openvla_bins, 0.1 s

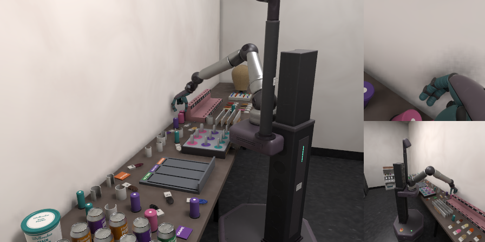R -9 -73 1901, 3 95 32, -94 -8 33, 54, tips 15 12 125, 24 82 125, 6 81 125, -10 40 66, -21 39 60. Base. Camera 642, -3 -94 -33

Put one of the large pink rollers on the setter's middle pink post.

128 132 129 128 128 128 145 128 128 128 128 128 128 128 128 128 128 128 128 128 128 128 128 128 128
